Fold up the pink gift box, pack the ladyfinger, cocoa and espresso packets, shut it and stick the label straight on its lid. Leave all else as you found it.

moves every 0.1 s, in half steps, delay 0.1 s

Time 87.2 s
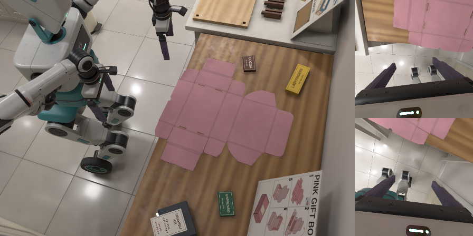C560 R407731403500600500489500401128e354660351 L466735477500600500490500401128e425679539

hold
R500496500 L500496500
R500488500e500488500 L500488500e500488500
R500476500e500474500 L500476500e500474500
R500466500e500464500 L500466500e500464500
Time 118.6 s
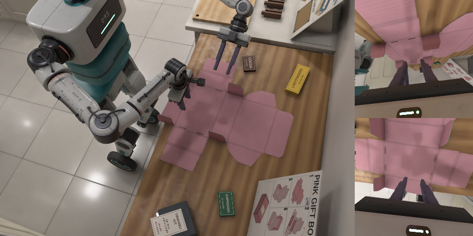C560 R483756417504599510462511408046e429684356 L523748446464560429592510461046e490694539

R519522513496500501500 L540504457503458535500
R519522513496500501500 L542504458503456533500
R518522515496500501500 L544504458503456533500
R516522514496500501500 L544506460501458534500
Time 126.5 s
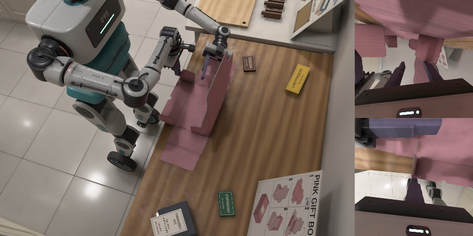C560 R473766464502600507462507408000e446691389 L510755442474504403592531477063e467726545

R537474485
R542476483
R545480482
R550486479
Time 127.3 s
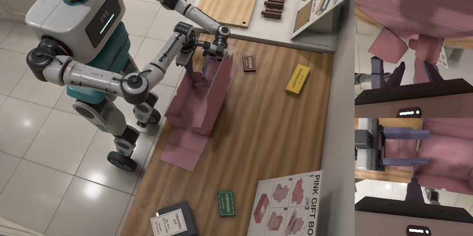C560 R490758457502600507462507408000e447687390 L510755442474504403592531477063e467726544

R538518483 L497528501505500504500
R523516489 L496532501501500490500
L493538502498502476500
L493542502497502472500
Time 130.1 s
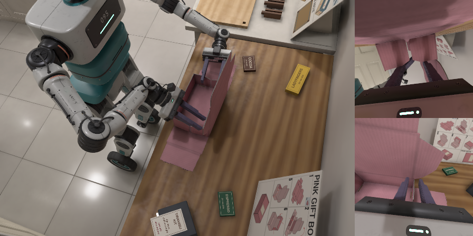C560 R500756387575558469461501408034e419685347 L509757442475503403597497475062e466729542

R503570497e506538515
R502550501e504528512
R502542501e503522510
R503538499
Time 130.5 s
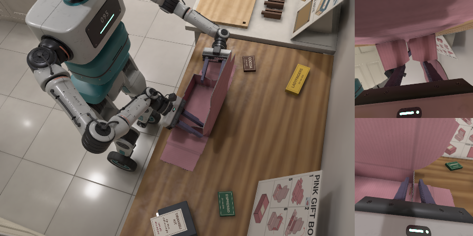C560 R500769387576557469461500408034e420692350 L509757442475502403597497475062e466729542

R502524501
hold
hold
hold
R504508501500500500466
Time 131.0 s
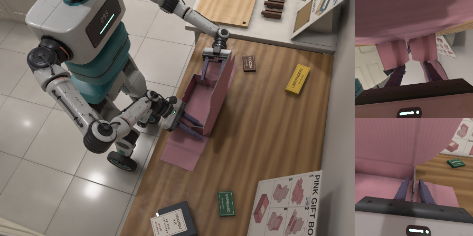C560 R499772387576558469462500408034e420694351 L509757442475502403597497475062e466729542

R502512505
hold
hold
hold
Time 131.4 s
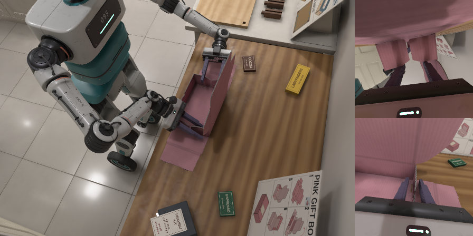C560 R499773388576557469462500408019e420695351 L509757442475502403597497475062e466729542

hold
hold
hold
R499516497 L491520507508500503460
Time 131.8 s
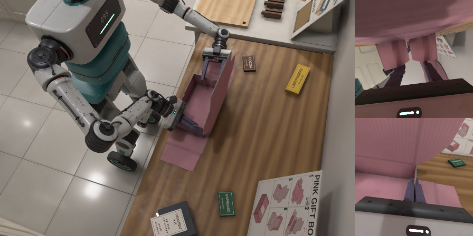C560 R500773388576557468461500408002e421695352 L509757442475502403597497475062e466729542

R496524499 L492496510508500503460
R494528498500498500500 L502480530504502501460e503482535
L524470553501502498460
L529480563503504492471
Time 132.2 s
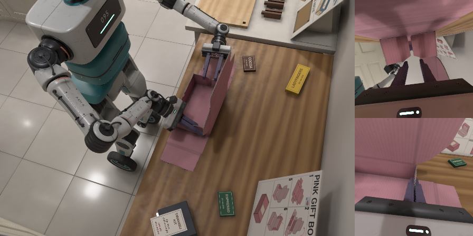C560 R500773388576557469462500408002e420696351 L510753449474506404596497474024e466726549

L527490562506506483500
L526496560509512467500
L525498557513518456500
L524500553515520450500
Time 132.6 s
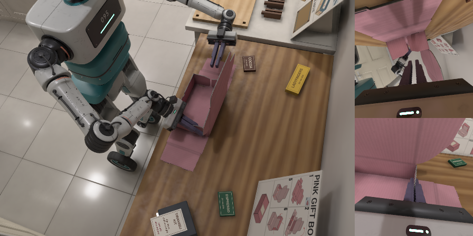C560 R500773388576557469462500408002e420696351 L516751463469519407591477465012e470719553

L522502548516520448500
L520502545516520448500
L522502546516520448500
L524500546516520448500
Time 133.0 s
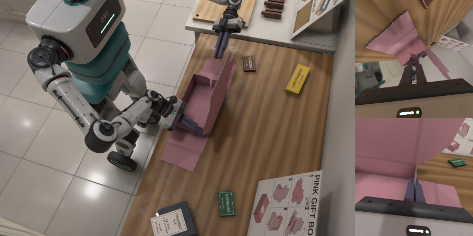C560 R500773388576557469462500408002e420696351 L520751474468543416569449448012e473712558

L526502547515520450500
L526500547515520450500
R494526498502498501500 L526500547516518448500e496464537
R494526498510498497500 L529498546516518448500
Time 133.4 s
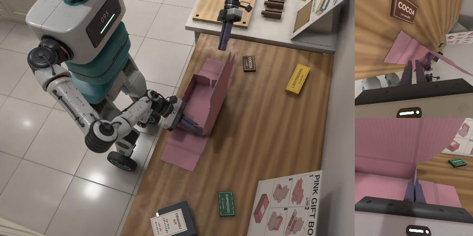C560 R500773388576557469462501408002e420696351 L525751485478564426536435433012e472704565

R495526496517500493500 L528498548515520450500
R495526496522498491500e471510481 L528498548515520450500
R495526496527498490500e467510480 L528502541514518454500
R494526498524500491500e464514481 L516520516504510472500
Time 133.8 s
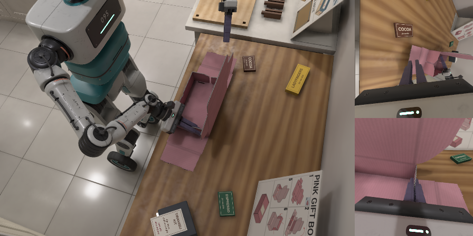C560 R499773387580556478462518409002e414695346 L531750495495577436500436423012e469699573

R496526501520500492500e472516488 L497544484491502490500
R496524501512500496500 L484556454485500501500
L477558433482500502500
R497524503 L472558422483500500500
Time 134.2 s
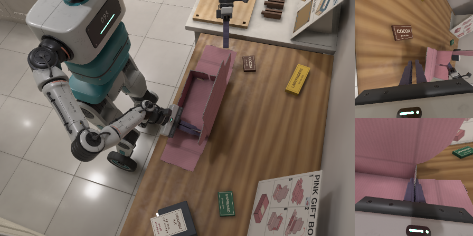C560 R499773387582555483463527411002e410696344 L528761487497570429496429430012e466705571

L469558424483498500500
L471554426487498502500
R497524503500498500500 L473546431491500501500
R497524503492498504500 L480528442496500501500
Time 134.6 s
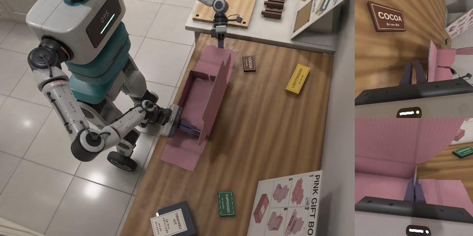C560 R499773387582555483463527411002e410696344 L521772470496563422497422438012e464715565

R498524506483500507500 L485512457
R498524506480500510500 L490504473
R497524503478500509500 L493502485
R497526503478500509500 L496498488
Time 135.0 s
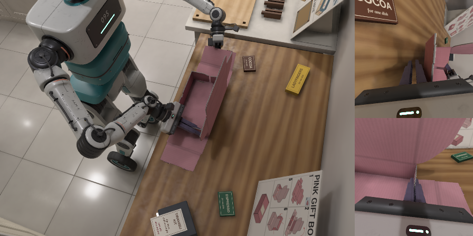C560 R499773388578557475462512408003e416696348 L519774464496562422497422438011e464717563

R497526503478500509500e534508531 L496492486
R497524501483500507500 L496484482498500499500
L495478479496500501500
L493476478496500501500
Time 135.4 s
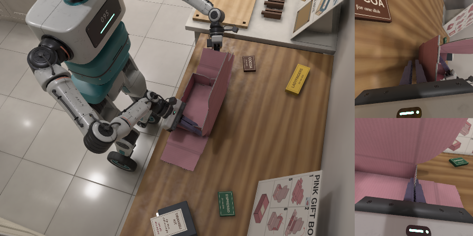C560 R499773388576558470463502407003e420695351 L517771460496561421497421439011e464717562

L493476477496500501500
L496486486
R496524499 L500496494
hold
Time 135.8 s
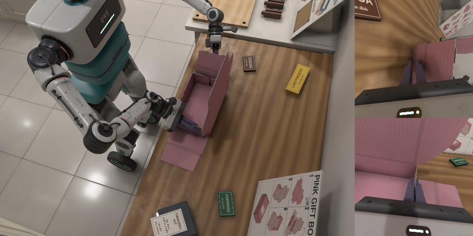C560 R499773388576557471463503407003e420695350 L516767457496560420497420440011e465717562

hold
L503498503498500499540
L507492523498500499540
L510484544499500502540e496476528
L505470527499500502540
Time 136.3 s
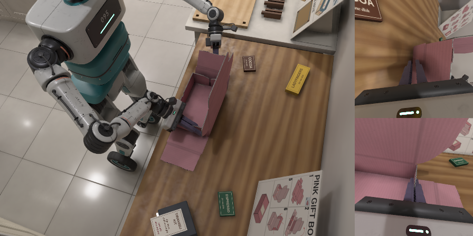C560 R499773388576558470463502407003e420695351 L517766461497559419497419441035e464714566

L499462497500500500521
L491460476
L488466468
L483480456497502501500
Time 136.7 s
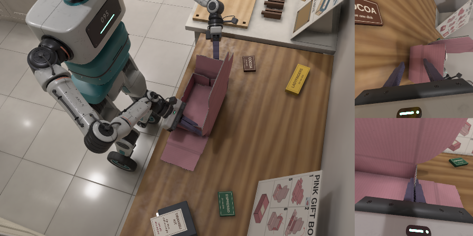C560 R499773388576558470462501407002e420695351 L516758460497559420497419441066e465711567

L480496442
L486510430500512494500
L495516428506522483500
R496524499497500501500 L498518451517520476500
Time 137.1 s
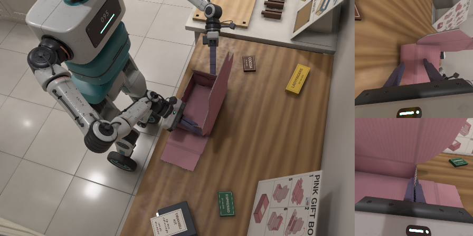C560 R499773388576558470462501408002e420695351 L513757448494559420490420441066e470716558

L496514475527514471500
L496512486530510468500
L498514487530508468500
L502514488527504465500
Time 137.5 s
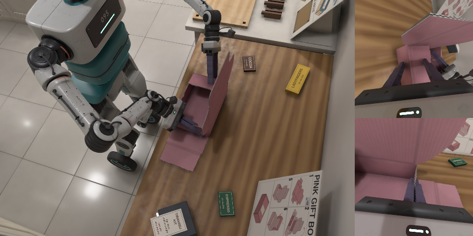C560 R499773388575558469462500408002e421695352 L512759443501575434467438429067e476713552

L506512487522500461500
L508514488518498460500
L513516488516496459500
L515518488516494459500
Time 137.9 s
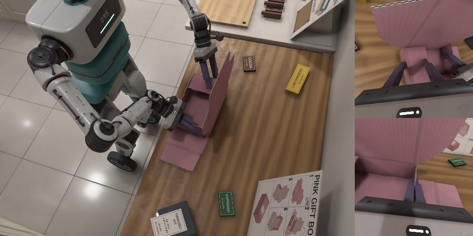C560 R499773388575558468461500408002e421695352 L513761441525581448453463420067e477714548

L517518487514492458500
L517516489512488460500
L518514491509482461500
L520516490507478460500
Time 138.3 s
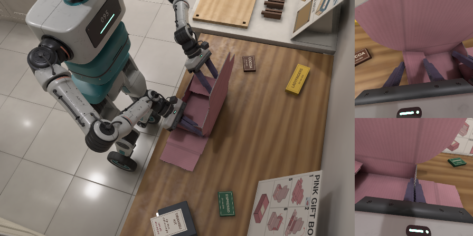C560 R499773388575558468461500408002e421695352 L516763439554574460452487413067e474722539

L520516490508480465500e482534454
L512512496505488479500
hold
L503506499
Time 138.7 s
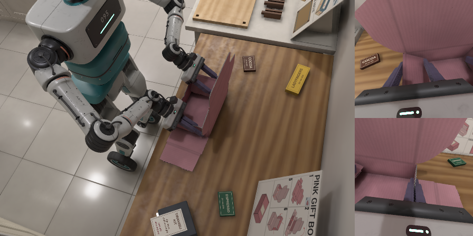C560 R499773388575558468461500408002e421695352 L519765437573561470462500408067e472726533

hold
L502508501502500501460
L506506513507500498460
L512508525511500498460
L517510531514500496500
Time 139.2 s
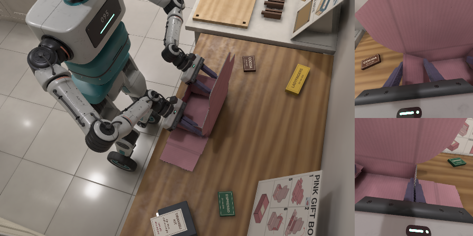C560 R499773388575558468461500408002e421695352 L519765439574561471461503408065e472726534

L517512531515498494460
L511514518512500496490
L508512513511498498473
L506512513509498499500
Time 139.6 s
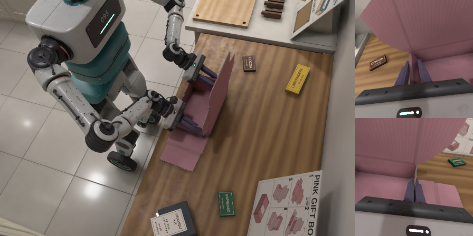C560 R499773388575558468461500408002e421695352 L521766443576560475461511409026e472725535

hold
L507512511503496503500
L507512509495496507500
L506514508494496506500
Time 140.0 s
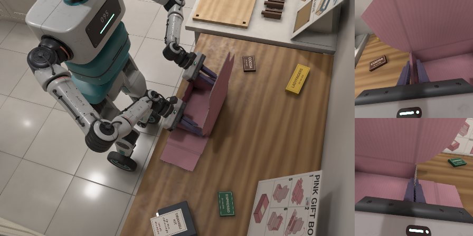C560 R500773388575558468461500408002e421695352 L521765443575560471460506409017e471725539

L504514506495496507500
L505514504501496504500e504498499
hold
hold
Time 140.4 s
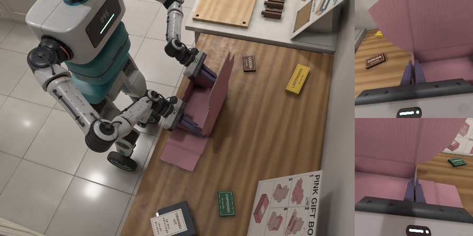C560 R500773388575558468461500408002e421695352 L522765444573560469461500408009e472724540

hold
L502522501503498503508
L502530501
L504540501
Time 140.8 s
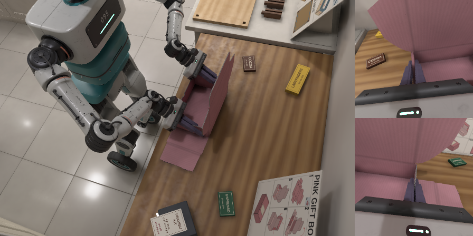C560 R500773388575558468461500408002e421695352 L522765444573560469461500408009e471725540

L504546501
L501546503
L501556503
L502556501
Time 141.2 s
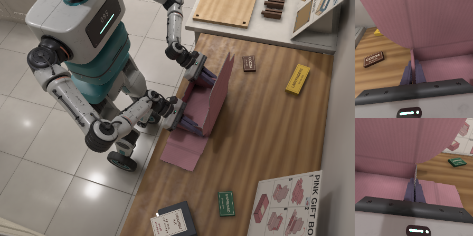C560 R500773388575558468461500408002e421695352 L522771444573561470461501408010e470727539

L502550501
L501544503500498500500
hold
hold
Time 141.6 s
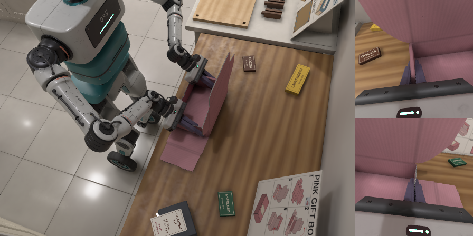C560 R500773388575558468461500408002e421695352 L522775444571564470461500408010e470727539

R497500501500498500510 L501520503496498492490
R498478499 L499510502
R503456499e494472485 L499508504
R504438499e494460481
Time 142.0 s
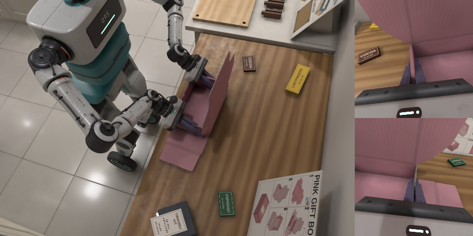C560 R499771387575558467461499408004e421693350 L521775444570564469461498408010e469727539

R499428496e487452476 L503510503e500498500
R496422488506498502500e477446469 Le499498504
R480446466522498510500e436442446
R461478442540500518500e391442428
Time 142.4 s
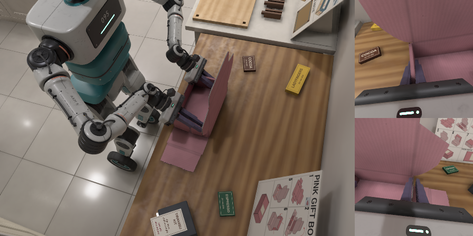C560 R498754386575560471463503407012e413681342 L521775444571564471462500408009e470726539

R452496426552500522500e368446435
R448502425553498523500
R455500436544498520500
R465498448536500517500
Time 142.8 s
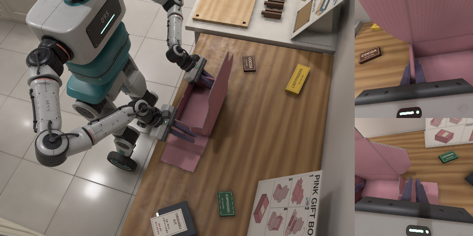C560 R487753369564577497460530413012e386671331 L521775444571564471462500408009e470726539

R470500453533500516500
R468500453533500514500e446498496 L503510503495500496500
R466500450533500516500e454516497 L502510505490500499500
R466498452533500516500e467520497 L502508505485500499500
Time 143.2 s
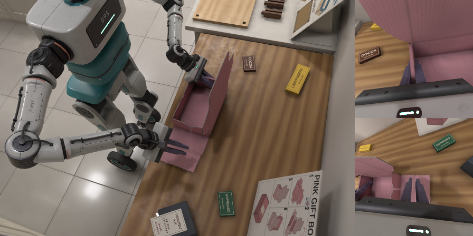C560 R480752358555582517456546423012e374670330 L521775444571564470462498408009e470726540

R461498448538498518500e477524500 L502508505483500500500e490500518
R452496437546498520500 L502508505475500504500e483498536
R463504453543498515500 L503508503473502505500
R492526493527498501500 L503508503475500504500
